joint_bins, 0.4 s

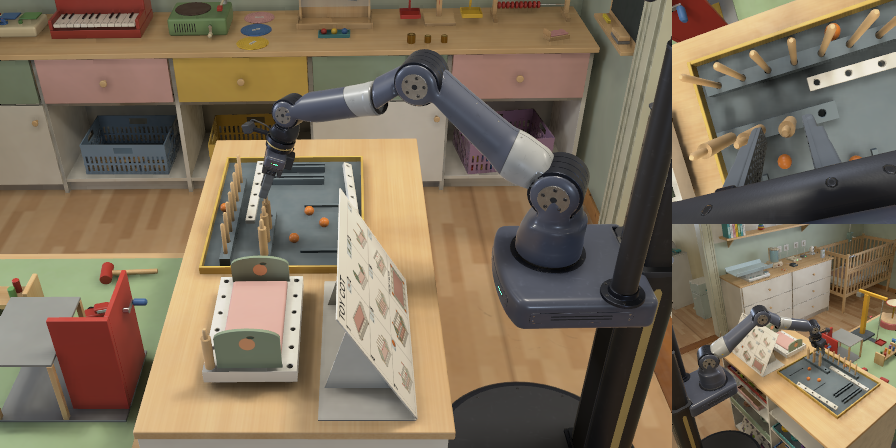R joints 23 62 46 9 54 -26, 707 -241 147, 34 0 -94, -2 -100 0, 40. Torso joints 589. Base. Camera 509 1391 1196, 1 -81 -58, -100 0 -2

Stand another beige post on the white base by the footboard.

128 138 131 129 115 126 92 128 128 128 128
